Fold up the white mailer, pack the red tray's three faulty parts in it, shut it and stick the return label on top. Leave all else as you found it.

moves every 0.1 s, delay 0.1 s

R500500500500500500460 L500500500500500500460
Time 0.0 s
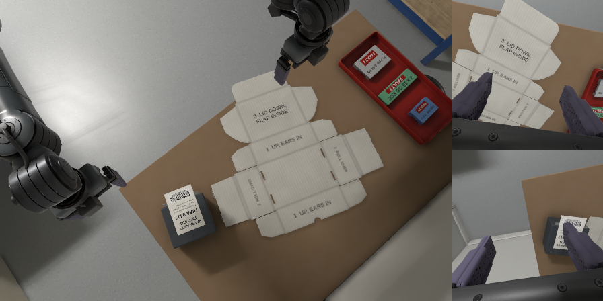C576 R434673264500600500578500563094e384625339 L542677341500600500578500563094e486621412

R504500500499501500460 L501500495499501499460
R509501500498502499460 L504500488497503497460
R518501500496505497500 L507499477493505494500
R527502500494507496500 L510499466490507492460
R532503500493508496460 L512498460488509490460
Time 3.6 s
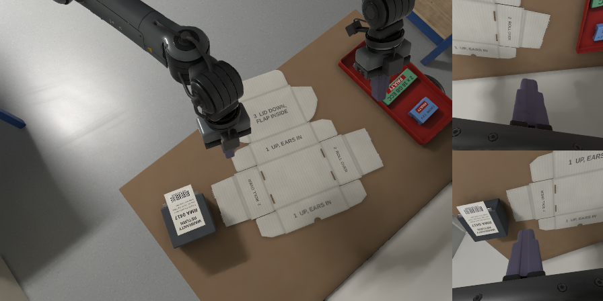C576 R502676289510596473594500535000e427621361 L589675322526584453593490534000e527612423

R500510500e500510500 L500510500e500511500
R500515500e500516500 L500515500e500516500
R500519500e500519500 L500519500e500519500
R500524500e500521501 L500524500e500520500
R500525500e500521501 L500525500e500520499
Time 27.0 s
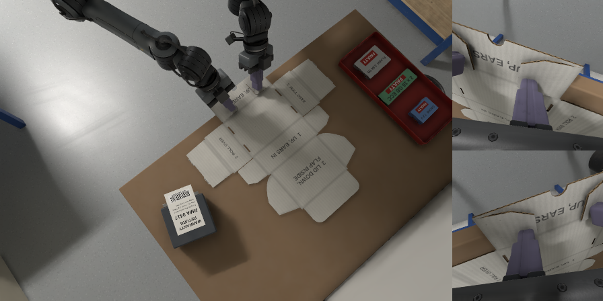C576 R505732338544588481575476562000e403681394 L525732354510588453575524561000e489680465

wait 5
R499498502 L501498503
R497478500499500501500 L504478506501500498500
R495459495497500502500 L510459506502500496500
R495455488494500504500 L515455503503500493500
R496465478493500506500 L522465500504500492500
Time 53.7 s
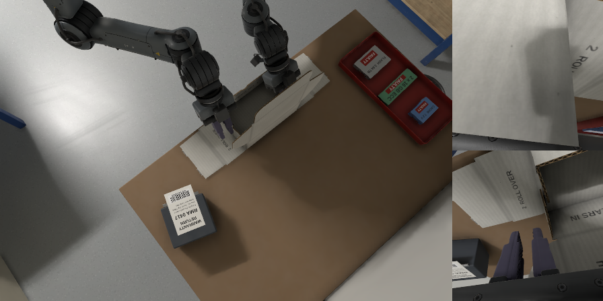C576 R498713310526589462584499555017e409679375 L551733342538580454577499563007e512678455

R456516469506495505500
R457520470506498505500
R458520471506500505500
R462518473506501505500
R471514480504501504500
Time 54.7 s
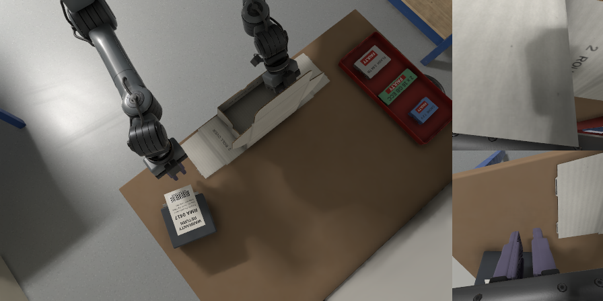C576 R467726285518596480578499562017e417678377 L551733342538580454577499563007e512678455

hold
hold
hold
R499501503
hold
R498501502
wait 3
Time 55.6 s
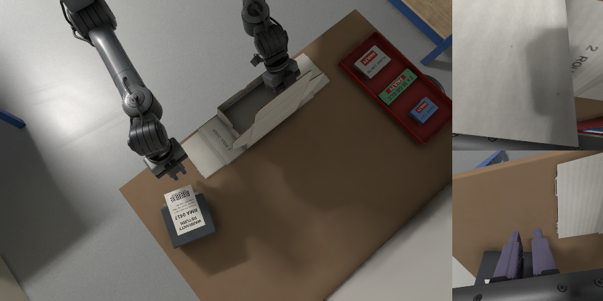C576 R467726286518596480579499562017e416678377 L551733342538580454577499563007e512678455

Re496501499
hold
Re492501497
hold
Re493500494
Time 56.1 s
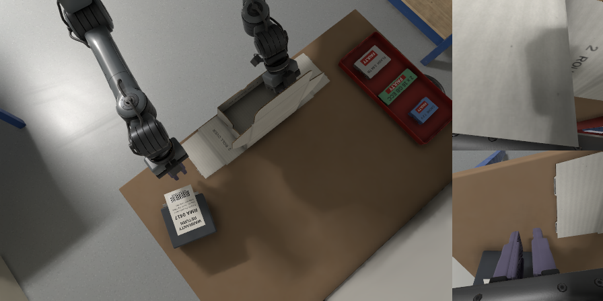C576 R467726286517596479579499562017e414679377 L551733342538580454577499563007e512678455

hold
Re494499492
Re494499489
Re494498488
Re495498488
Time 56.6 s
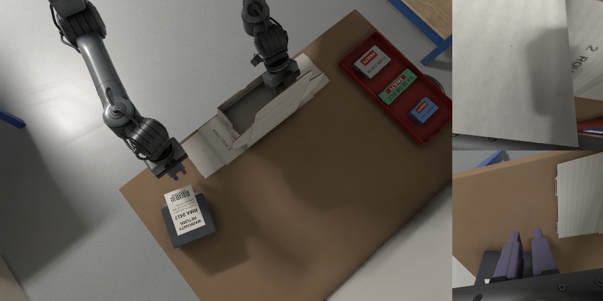C576 R467726286517596479579499562017e410678373 L551733342538580454577499563007e512678455

Re495497487
Re495497485
Re493496484
Re492495482
Re490493480
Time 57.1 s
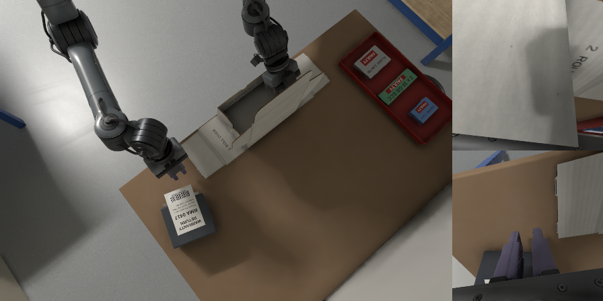C576 R467726286517596479579499562017e406677365 L551733342538580454577499563007e512679455

Re488492478
R498501502e486490476
Re485489475
Re483487474
Re483484473
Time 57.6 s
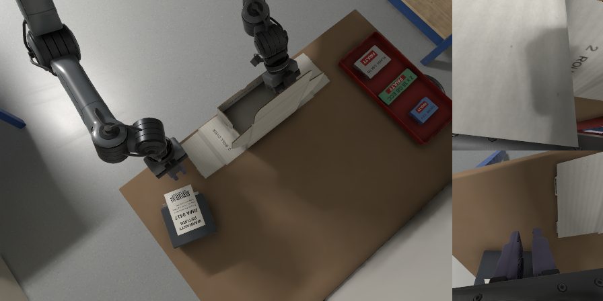C576 R468726286517596479579499562017e399672353 L551733342538580454577499563007e512678455

Re483482473
R498502502501500500539e484481473
R497508503e488485481
R497515505500499501500e493493493
R498520506500499501500
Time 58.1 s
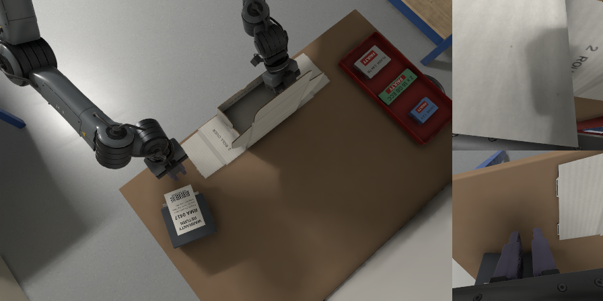C576 R467728286517596480579499562019e390663339 L551733342538580454577499563007e512678455

R498522506
R500517505
R501510505500500501500
R504504507
R507503509
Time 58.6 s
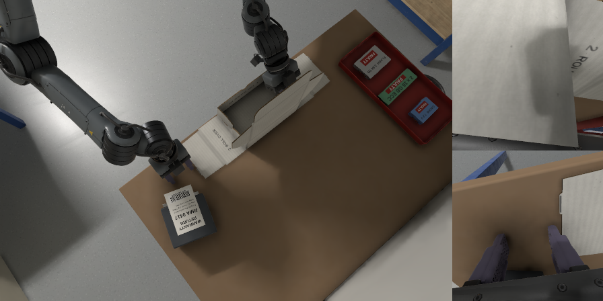C576 R468735287515597480578501562055e390663340 L551733342538580454577499563007e512678455

R507500509501500499500
R504496507502500497500
R503490506504500493500
R505486507508500488500
R507486509511500483500
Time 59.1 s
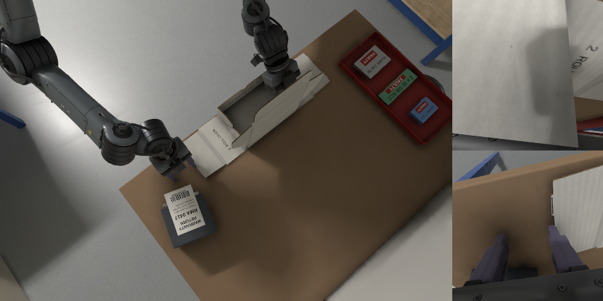C576 R470732289521596484578493562055e390664341 L551733342538580454577499563007e512678455

R509488511512501479500
R513492514513501477500
R516497517513501476500
R520500520513502477500
R521501522513503478500
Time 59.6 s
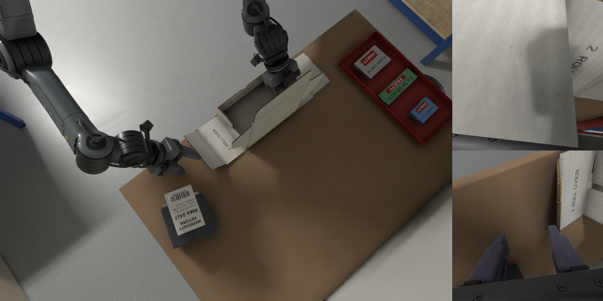C576 R476727294557582503568450554056e386666345 L551733342538580454577499563007e512678455

R526500524510503481500
R530500528507503484500
R532498530503503490500
R529493526499504496500
R526486523495504501500
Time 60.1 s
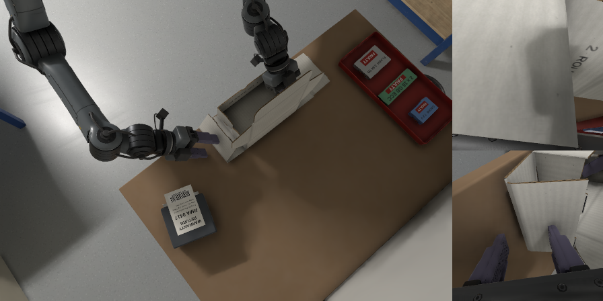C576 R492726307578562509553427543056e389672355 L551733342538580454578499563007e512678455

R525480520491504505500
R525482518487504509500
R525489518484503512500
R523498515483502515500
R519506511483502518500
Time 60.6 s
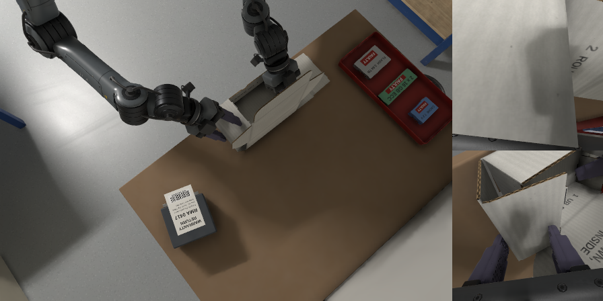C576 R506718316568572489566447553056e393676365 L551733342538580454577499563007e512678455

R514513507483501519500
R509518505484500519500 L496515506
R506526505487499519500 L495515506500502497500
R502528503489499516500
R500527503491500512500
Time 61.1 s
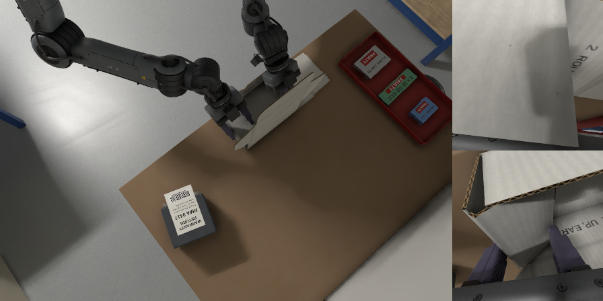C576 R512724317541584465578488562058e400674357 L551733342539580454577499564007e512678455

R497523502495500508500
R497514502498500504500
hold
hold
hold
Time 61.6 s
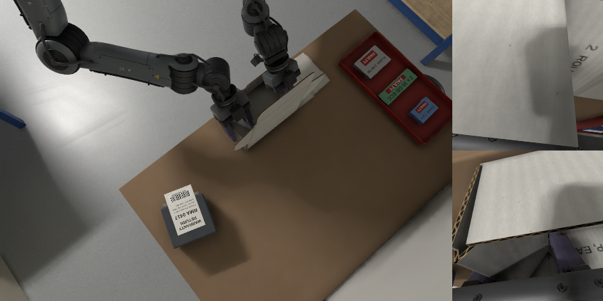C576 R513730317533585459578500563057e405671352 L551733342539580454577499564007e512678455

hold
R495503500499501501490
R492504498498500502490
R488504494497500502490
R484504491496501503500
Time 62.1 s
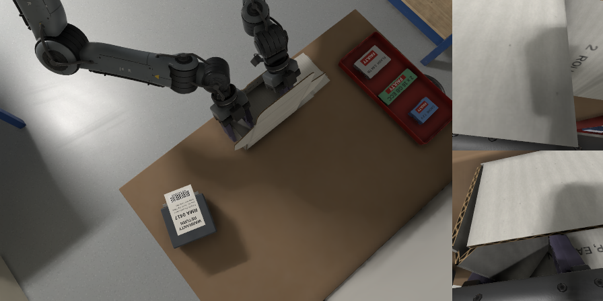C576 R513730317534585458577501564056e405671351 L551733342539580454577499563007e512678455

R485503490497501503490
R490501492498501502460
R492501494499501501460
R493501496499501501500
hold
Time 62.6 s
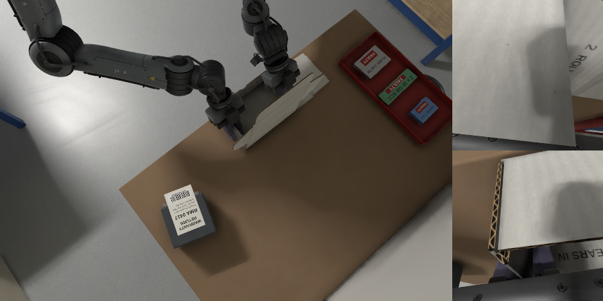C576 R509731314532584457578503563015e402670349 L550733342538580454578499563007e512678455

hold
R498501502500500500500 L498501502500500500500
hold
hold
hold
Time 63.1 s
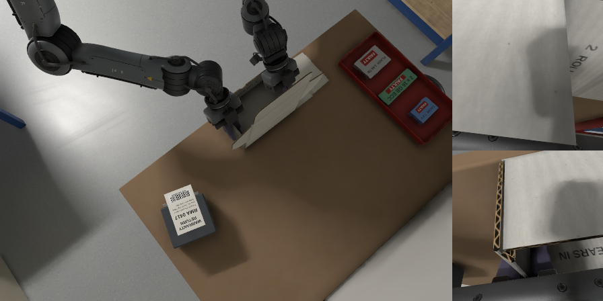C576 R508731315533584457578501563013e401671350 L550733342538580454578500563006e512679455

hold
hold
hold
hold
hold
